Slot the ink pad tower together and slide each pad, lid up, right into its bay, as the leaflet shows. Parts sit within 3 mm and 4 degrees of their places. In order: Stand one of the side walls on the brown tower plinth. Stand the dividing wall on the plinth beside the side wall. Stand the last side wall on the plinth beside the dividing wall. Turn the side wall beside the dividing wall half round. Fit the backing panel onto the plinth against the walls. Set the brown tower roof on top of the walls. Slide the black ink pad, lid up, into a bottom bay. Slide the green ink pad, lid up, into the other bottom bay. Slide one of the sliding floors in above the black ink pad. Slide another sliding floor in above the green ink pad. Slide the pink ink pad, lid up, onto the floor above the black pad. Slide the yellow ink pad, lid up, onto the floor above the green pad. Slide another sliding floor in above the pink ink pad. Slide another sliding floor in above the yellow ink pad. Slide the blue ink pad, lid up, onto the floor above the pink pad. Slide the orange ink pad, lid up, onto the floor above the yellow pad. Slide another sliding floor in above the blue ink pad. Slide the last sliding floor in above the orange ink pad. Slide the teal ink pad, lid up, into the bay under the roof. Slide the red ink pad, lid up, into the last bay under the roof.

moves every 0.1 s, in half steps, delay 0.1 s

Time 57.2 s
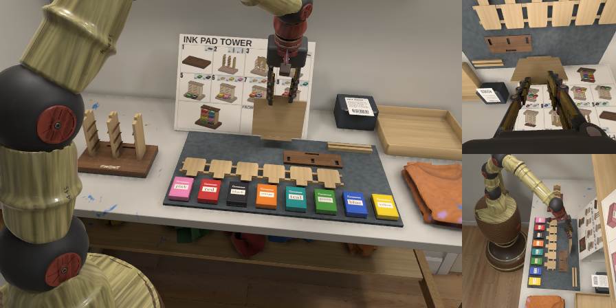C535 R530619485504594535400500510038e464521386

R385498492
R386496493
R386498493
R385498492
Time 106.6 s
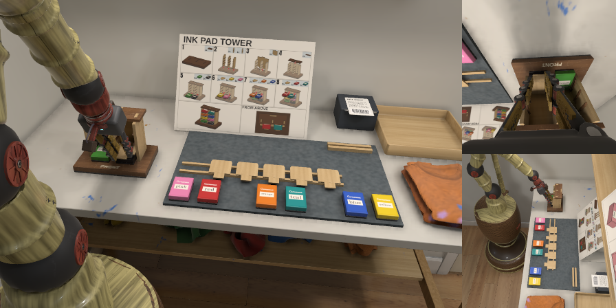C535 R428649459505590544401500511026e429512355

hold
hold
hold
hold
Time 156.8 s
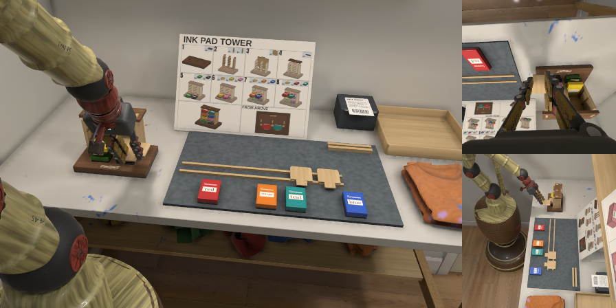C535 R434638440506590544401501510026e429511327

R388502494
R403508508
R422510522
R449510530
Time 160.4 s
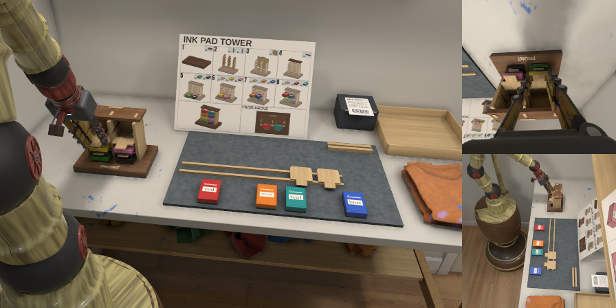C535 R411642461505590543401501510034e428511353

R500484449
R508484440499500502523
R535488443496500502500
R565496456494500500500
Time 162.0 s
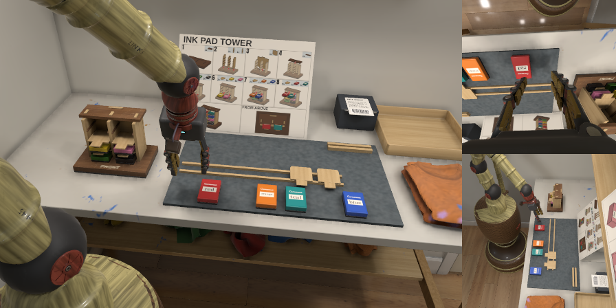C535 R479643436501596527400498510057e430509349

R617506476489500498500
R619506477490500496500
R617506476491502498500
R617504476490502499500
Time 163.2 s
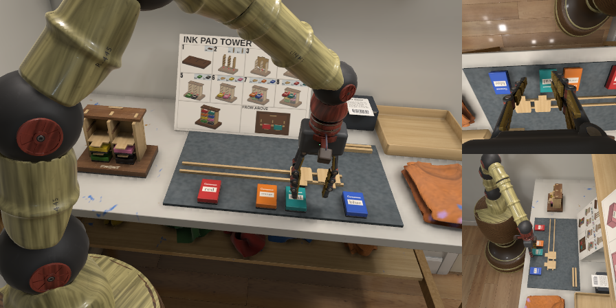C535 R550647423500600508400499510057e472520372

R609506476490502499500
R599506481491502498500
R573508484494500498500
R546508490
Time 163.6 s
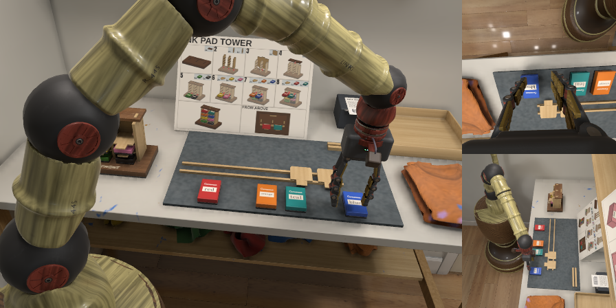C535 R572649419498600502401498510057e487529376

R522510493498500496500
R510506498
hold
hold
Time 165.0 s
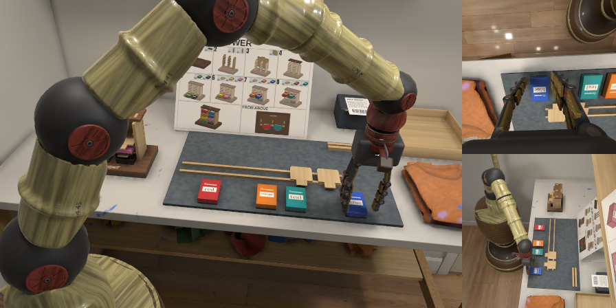C535 R576651418500600500401500510057e492532377

R497524503
R499526502
R497524500
R498516499500500500481
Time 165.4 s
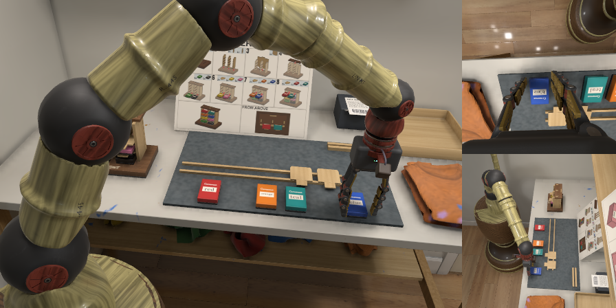C535 R576657418499600500400499509057e494535378

R498508499
R498504499
hold
R496496499
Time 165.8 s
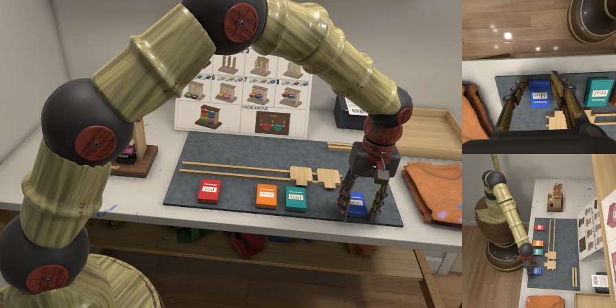C535 R576660418499600500400499509057e495535379

hold
hold
hold
hold
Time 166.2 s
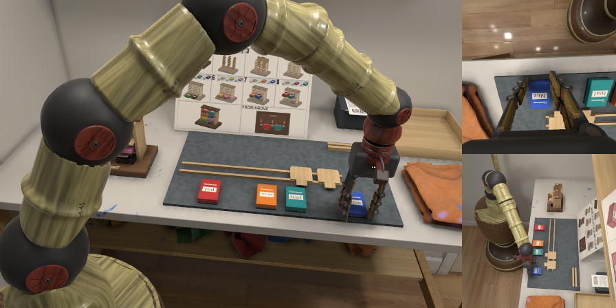C535 R576660418499600500400499509049e495535379

hold
hold
R499494502
hold
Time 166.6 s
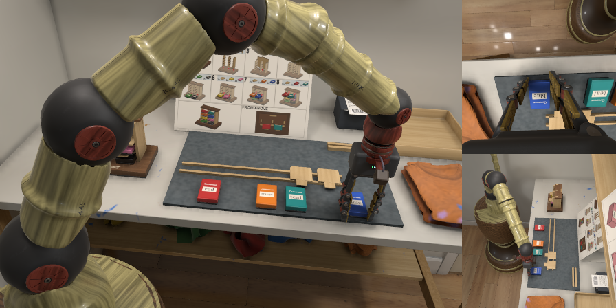C535 R576660418499600500400499509048e495535379

hold
hold
R497482497
R496470499
R492458501
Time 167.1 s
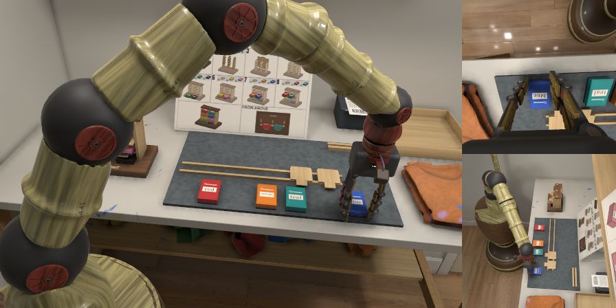C535 R576659418499600500400499509048e495535379

R479456503
R449462506
R420474509
R396484512
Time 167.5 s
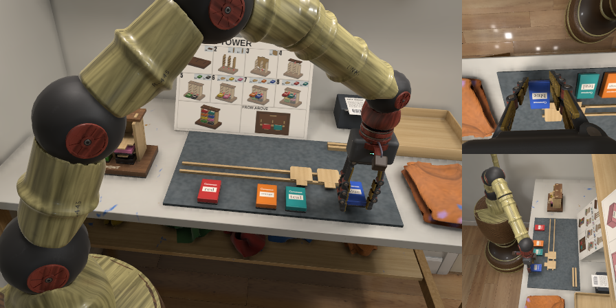C535 R572651419499600500400499509048e489530377

R390484515
R386488514
R387486513
R387486513
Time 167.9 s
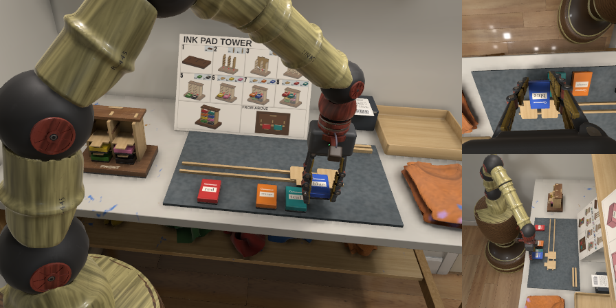C535 R550648422500600500400500509048e474522375

R386486514
R386486514
R386486514
R386486514
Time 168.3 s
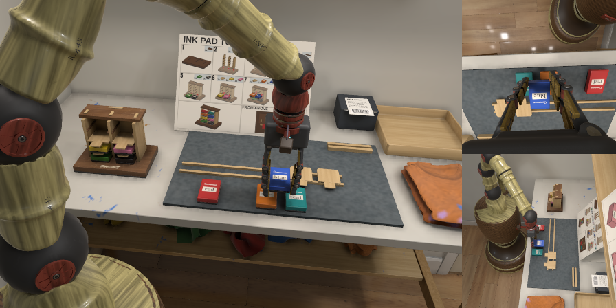C535 R527646425500600500400500509048e459516371

R386486514
R386486514
R386486514
R387486513500500503500
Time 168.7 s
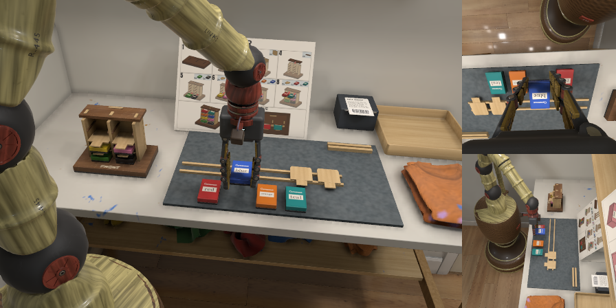C535 R503644428501600500400501510048e446512365

R389486514
R389486514500500503500
R388486516
R387486513
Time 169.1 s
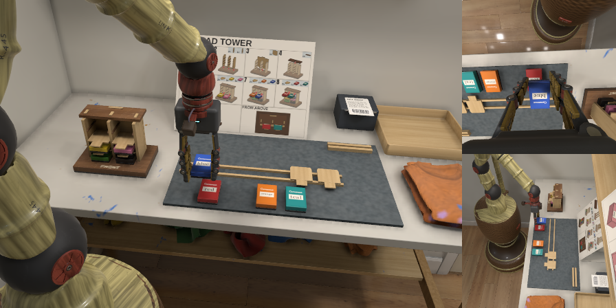C535 R477641431501600499400501510048e434510356

R387486513
R389486514
R388486516
R388486516
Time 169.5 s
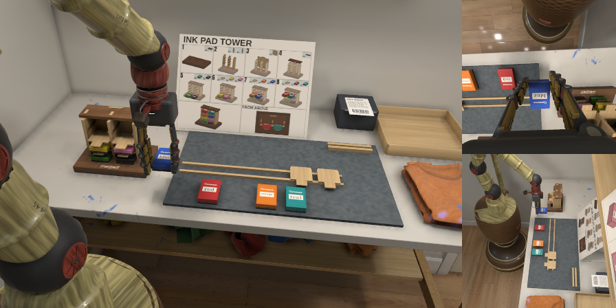C535 R454639434502600499400502510048e430509351

R390486515
R402490526
R422496538
R449502540
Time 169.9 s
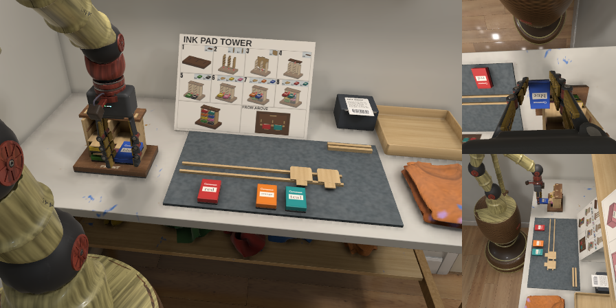C535 R434637437502600499400502510048e430509351

R471504533
R489500522
R495498512
hold
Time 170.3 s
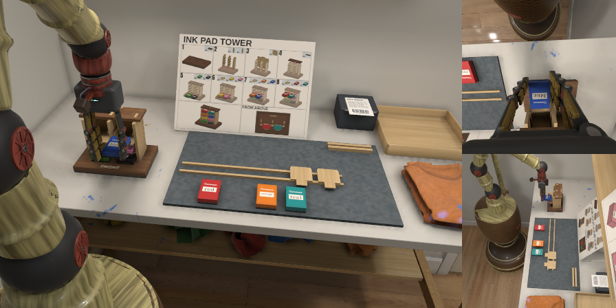C535 R427639444500600499400500510048e429510358

hold
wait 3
R503498497
hold
R503498497
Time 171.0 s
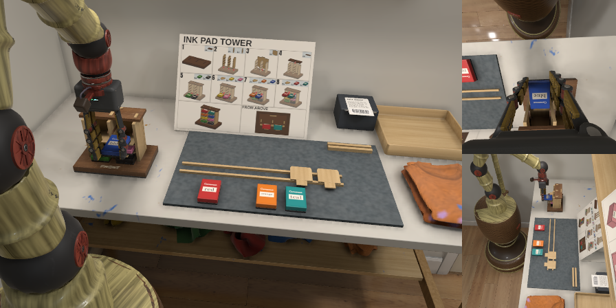C535 R426639445500600499400500510048e429510359

hold
hold
R503500500503500500500
R503502505507500501500
R504504514510498501500
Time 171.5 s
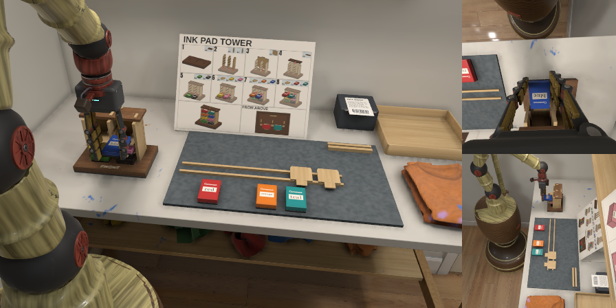C535 R427639445500600500400500510048e429510358

R504502525510498501500
R505500539
R507498546
R507500543
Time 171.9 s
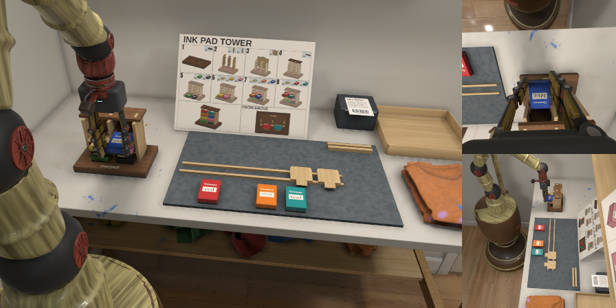C535 R427640450499600505400499509048e429510361

R505500534
R503498518
R502496507501500498510
R502496501501500498506
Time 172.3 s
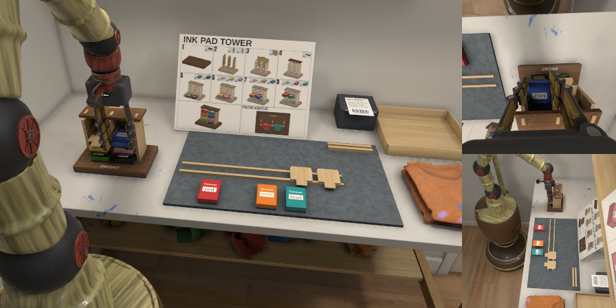C535 R428641458499600505400499509048e429511368

hold
hold
hold
hold
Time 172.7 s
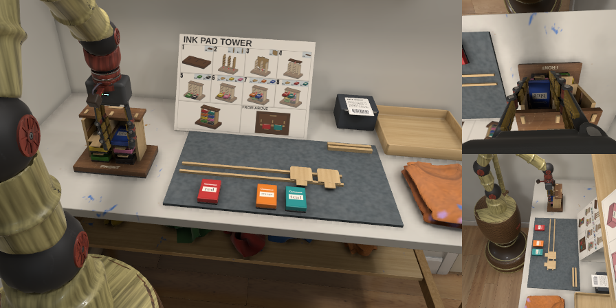C535 R428641459500600505400500509053e429511369

hold
hold
R499498486
R498498475
R499496462
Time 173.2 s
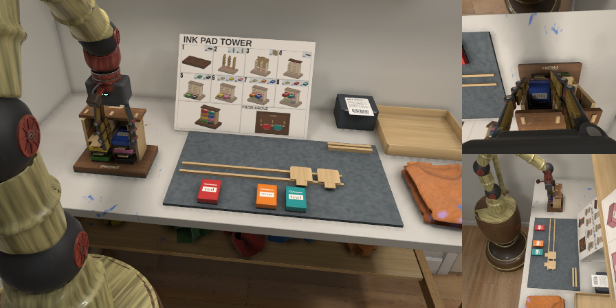C535 R428641458500600505400500509055e429511368

R503498457499500502500
R522504466494502500500
R540508479492502501500
R538506493492502501500
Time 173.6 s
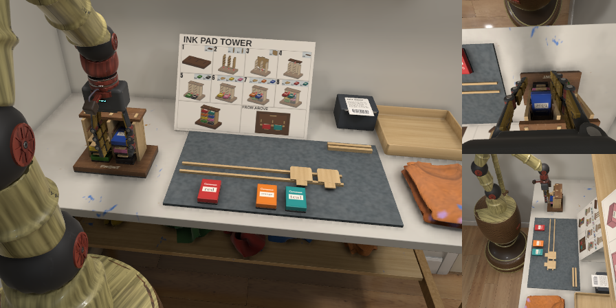C535 R431642450500600503400500509055e430511364

R527504500
R513500506497500497500
R505498510
R501496514
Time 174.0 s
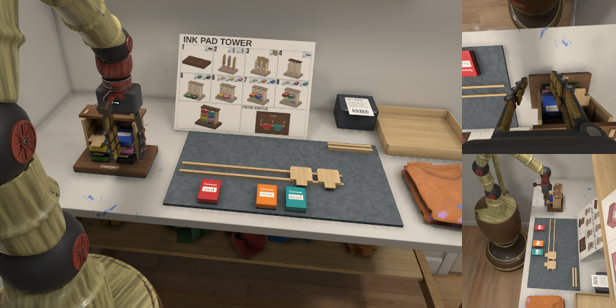C535 R435643451500600500400500510055e431511367

R502496513
hold
hold
hold
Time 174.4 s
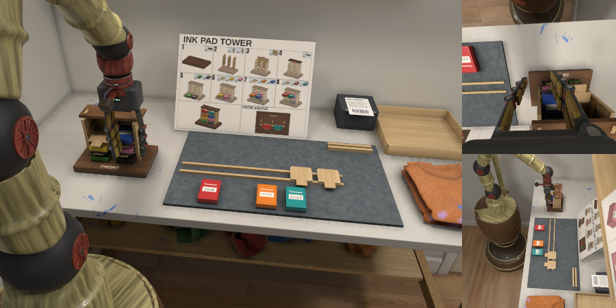C535 R436643453500600499400500510055e431511369

hold
R499492486
R503488473500500500503
R517486462
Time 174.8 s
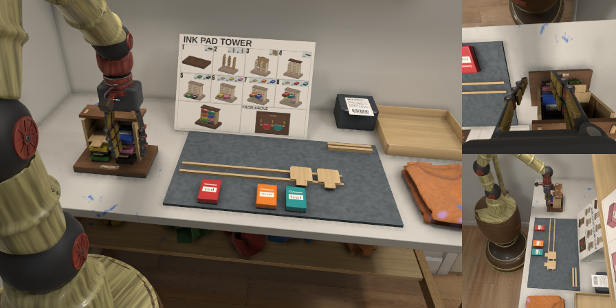C535 R435642452500600499400500510055e431511366

R539490459
R567498463
R593504467
R608508468500500500500
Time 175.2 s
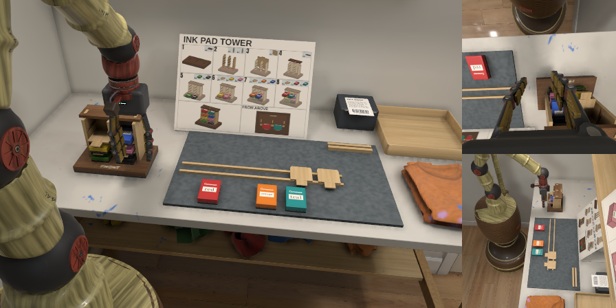C535 R443641445500600500400500510058e431510361

R613508466
R613510466
R613508466
R613508466
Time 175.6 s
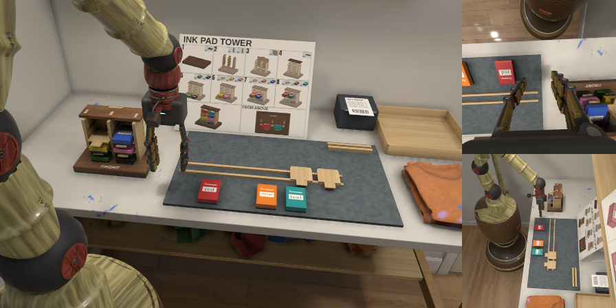C535 R465643439498600500400498510058e435511361

R613508466
R613508466
R613508466
R614508467
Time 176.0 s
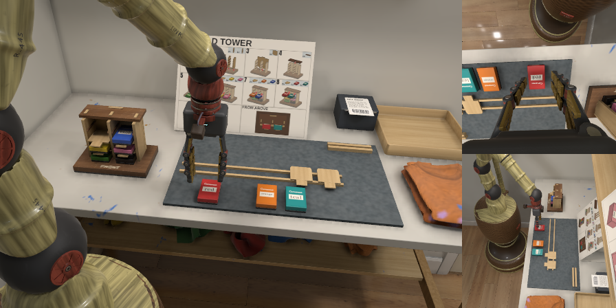C535 R491646432498600500400498510058e444512366

R613508466
R608508468
R597508471
R572510478
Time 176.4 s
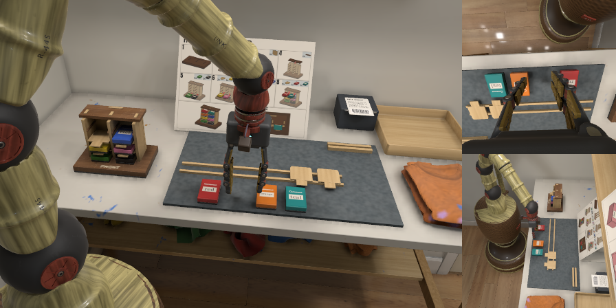C535 R511648426498600501400498510058e452514369

R546512487
R521510494
R507508498
hold
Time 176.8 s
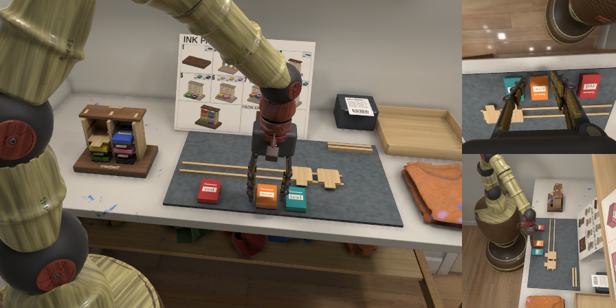C535 R523651423499600500400499510058e459516371

hold
hold
hold
hold
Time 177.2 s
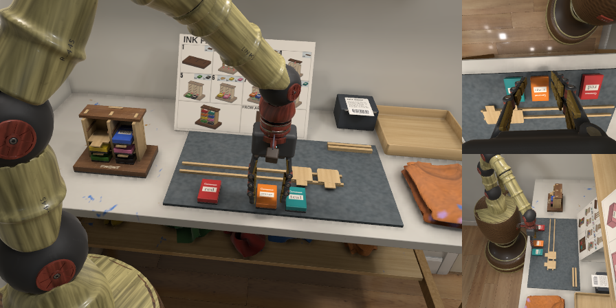C535 R523651423500600500400500510058e459517371

hold
R496496499
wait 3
R499506502
R499516502
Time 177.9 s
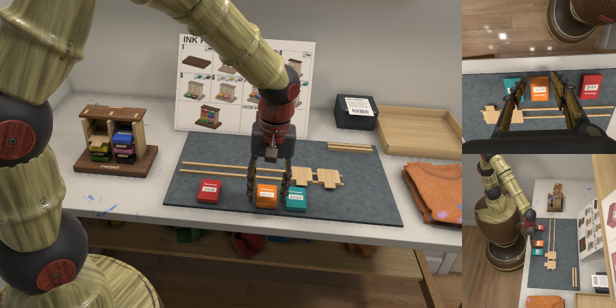C535 R522651423500600500400500510058e458516371

R499526502
R500528500
R498524499
R498516499500500500481
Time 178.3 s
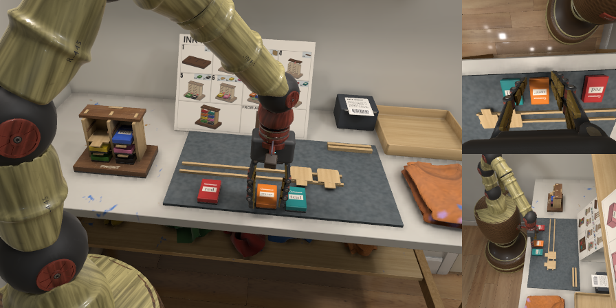C535 R523657424500600500400500510058e462519374

R497508497
R498502499
hold
hold
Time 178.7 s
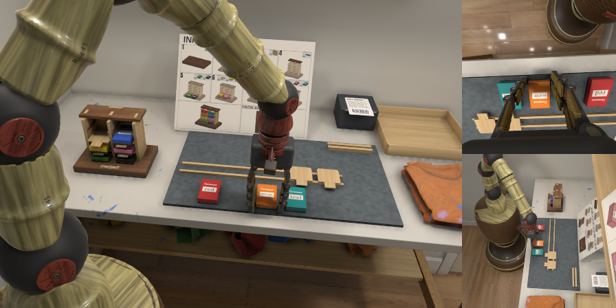C535 R522659424499600500400499510053e462519374

hold
hold
R498498499
hold
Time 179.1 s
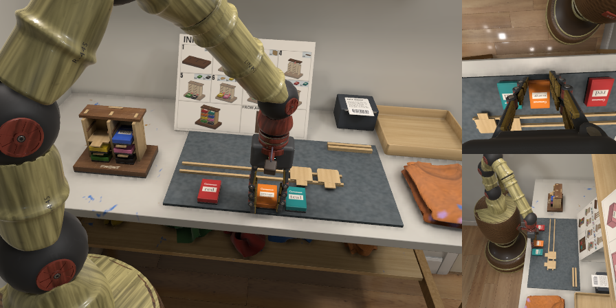C535 R522659424499600500400499510049e462519374

hold
R498484499
R497472500
R492458501
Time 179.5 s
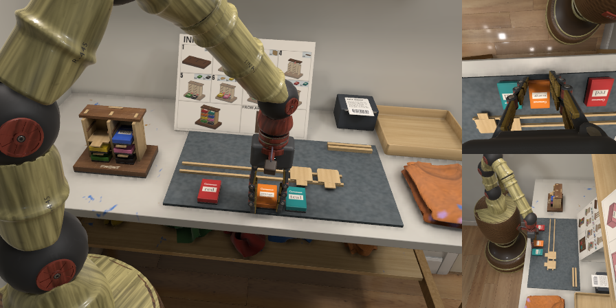C535 R522659423499600500400499510048e462519374

R477456501
R449464506
R418476511
R399482512
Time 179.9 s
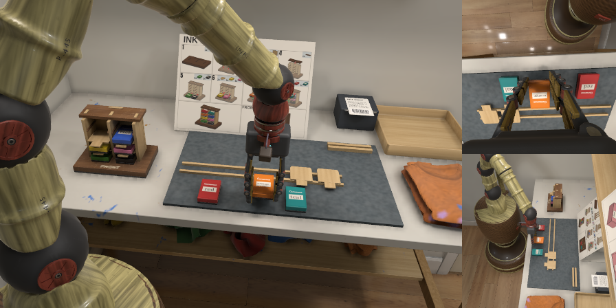C535 R518651424500600500400500510048e456516370

R390482513
R386484514
R386484514
R387484513
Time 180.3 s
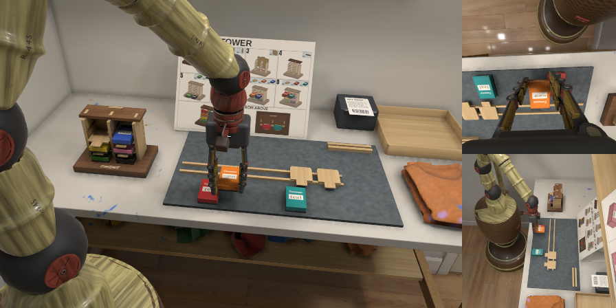C535 R496648427501600500400501510048e443512364

R387482513
R389482514
R388482516
R388484516
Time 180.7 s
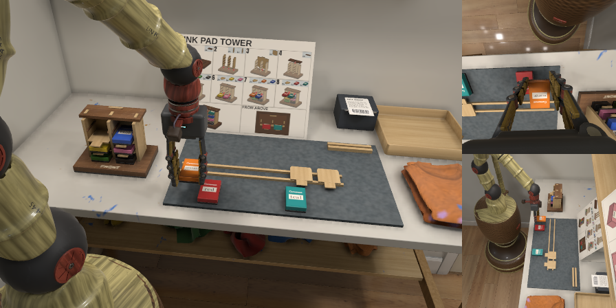C535 R473645430501600499400501510048e434510357

R387484513
R387484513
R389482514
R389482514
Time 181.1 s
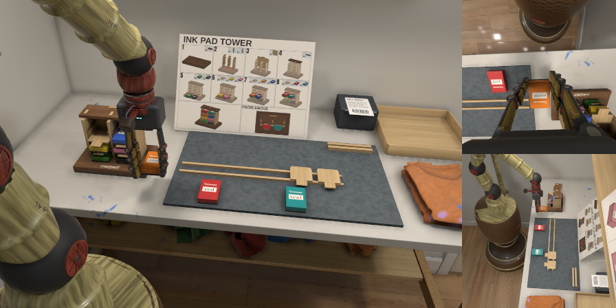C535 R449642433502600499400502510048e430510351

R389482514
R392482514
R395484517
R411490526
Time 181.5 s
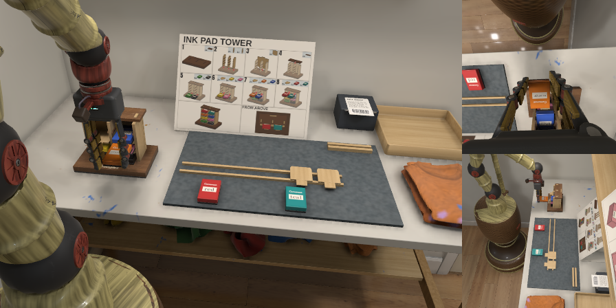C535 R427639436502600499400502510048e429509350

R429498536
R454502537
R475504531
R490502520
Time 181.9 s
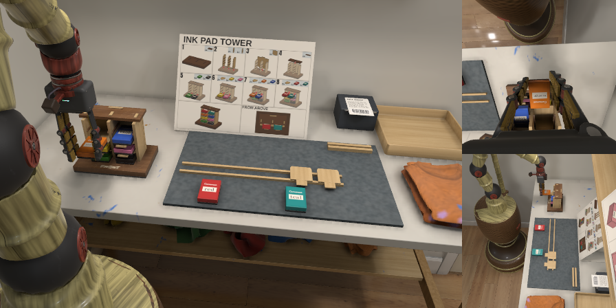C535 R410639444501600499400501510048e427510360

R496498510
R500498503
hold
hold
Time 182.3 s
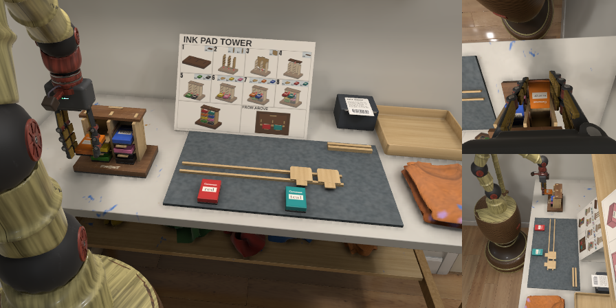C535 R410639446500600499400500510048e427510361

hold
R500496497
hold
R501496496
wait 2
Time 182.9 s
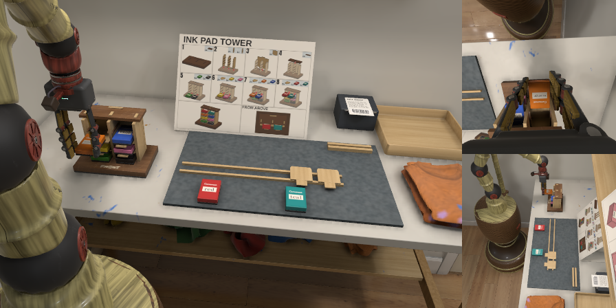C535 R410639446500600499400500510048e427510361

hold
R502498510
R506500524
R507502541
R506500551
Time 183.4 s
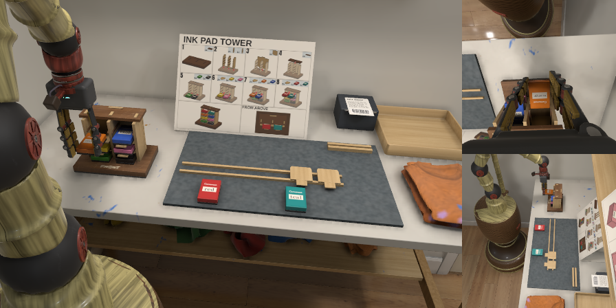C535 R410639448500600499400500510048e427511364

R505498549
R505498539
R506498524
R504498511503500500510
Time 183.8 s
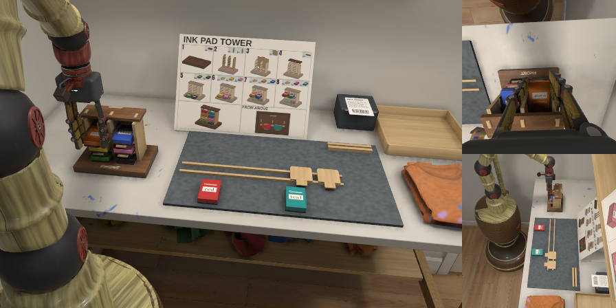C535 R411640459500600499400500510048e425512373

R500498503501500498506
R500496500
R500496500
hold
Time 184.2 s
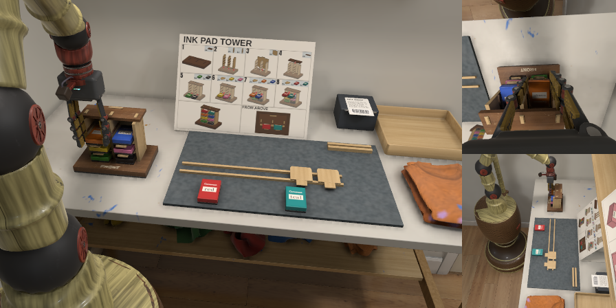C535 R411640460501600499400501510052e425513374

hold
hold
hold
R500496484
R498496472
